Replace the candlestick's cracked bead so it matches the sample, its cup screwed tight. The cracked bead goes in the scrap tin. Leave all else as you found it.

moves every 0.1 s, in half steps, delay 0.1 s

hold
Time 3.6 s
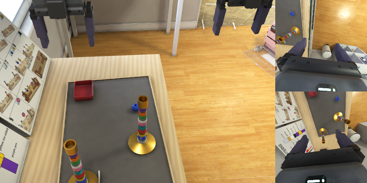C546 R461588374500600500600500507094e398496425 L564594397500600500600500507094e558509471

hold
Re494506487
Re489512478
Re490512479
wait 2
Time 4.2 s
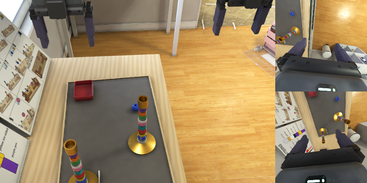C546 R461588374500600500600500507094e396498421 L564594397500600500600500507094e558509471

hold
B500502502
B499510512
B496522528
B493535545
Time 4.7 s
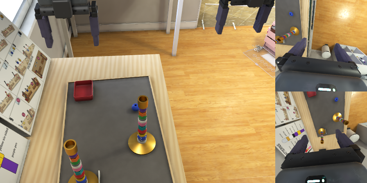C546 R469588376500600500599500511094e403498421 L571595403500600500599500511094e563509477

B491545557
B490551563
B490552564
B490548561
B492540552
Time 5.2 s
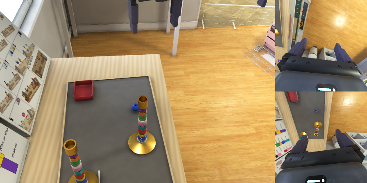C546 R520588397500600500594500534094e445498426 L613594448500600500594500534094e587509517

B494530538
B497517522
hold
hold
hold
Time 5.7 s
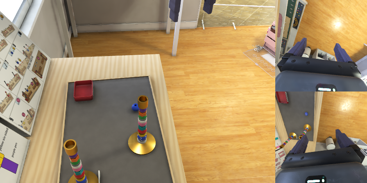C546 R534588406500600500591500541094e458498429 L623594464500600500591500541094e593509531

hold
hold
hold
R487504497498508501500 L496506495495506504500
R474510493496520501493 L491512489488512507500
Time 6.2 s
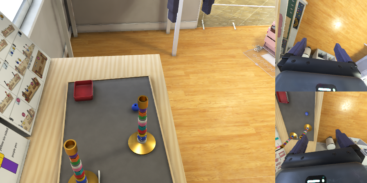C546 R533588406500600500592501539094e457498429 L623595463499600499592502539094e593510531

R455516490494542499500 L480524483478524511500
R440520488493564498489 L471534475469536516495
R437522487493580498500 L461540462460544515500
R440522488495590497496 L453542456453550513492
R447520490496594495500 L450540453454550507500
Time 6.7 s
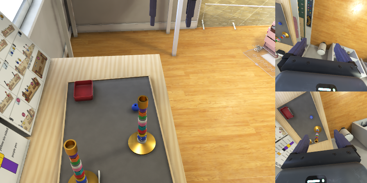C546 R518594403499600494597499476079e445498419 L614604455481594471598520501086e600528546

R453518490496594495497 L450536453456548503500e514570533
R458516488496596495500 L449534451456546498500e508550525
R463516490498596494497 L448534450457542492495e506540516
R467516491496594493500 L445534444456542488500e508536504
R471516490496594493497 L443534441456542482497
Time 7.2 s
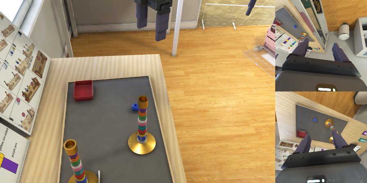C546 R507598400499600492541493409073e436503409 L599614441466577447588506453081e603542551

R474514491499594493500 L442536439458542478500
R475512489499594493497e479520475 L440536438460540474497
R477512488498594491500e481518480 L439536439462538470500
R480514488498594491497e482520479 L440536441465536467497
R483514489499594493500 L438538442469536463500
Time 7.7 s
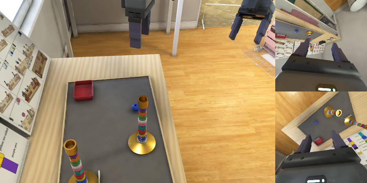C546 R500602397499600491453492412064e430509402 L583624424461565434560463429072e608562544

R486512486499594493500 L437538443471536459500
R486512486499594493500 L435540445473536458500
R488514486499594493495e490518485 L435540447474536457495
R490514485499594493500e493502498 L434540449476536455500
R492514484499594493497e493504495 L433540451476538452497
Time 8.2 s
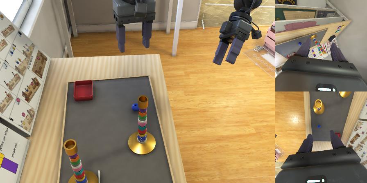C546 R497606393498600492402497483059e427514397 L565635409463562431512430430067e607590530

R493514482501594492500e493520485 L430542454476540450500
R496516480501594492497e494520487 L432542456478542448500
R498516478501594494500e500506497 L431542458480544449500
R500514479501594494497e503508495 L430542460479544447496
R502516477501596494500e501522486 L428542461478544448500
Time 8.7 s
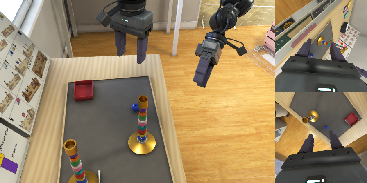C546 R496610388499600494426503567050e426517395 L545647397466565432450426454060e600605512

R502518475501596494500e502530483 L428544464478546448500
R507520474501594494500e508514494 L429544465478546448500
R510520471501594494500e512512495 L428542467476548450500
R511522467502594496500e514526488 L428542467476548450500
R515526464502594496500e516536484 L431540467473548449500
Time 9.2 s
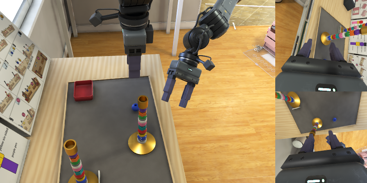C546 R498615380499600496508504600050e428523392 L525659387468567433410457501060e592614496

R517526465502588496500e517536486 L435536469473544455500
R519528466503580497500e522522495 L442532471475540461500
R518526469503566497500e526514499 L454524476479534468500
R517520473502550499500 L465516480481526474500
R513514481502534499500 L477510488486516483500
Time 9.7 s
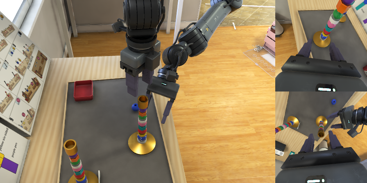C546 R502622371499600500570501571050e435530390 L510666379466563430408495539060e585617486

R508510491500520497500 L485506494492510491500
R505504496
R500502497500502500500 L499500498
hold
hold
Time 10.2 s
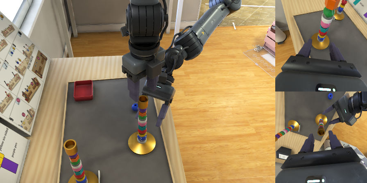C546 R503624369500600500576500564050e435532389 L508667379466562429410500543060e584618485

hold
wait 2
R501508502 L495506488
R501516502500500500497 L488514476
R500526500 L478524458
R500534500 L475532448
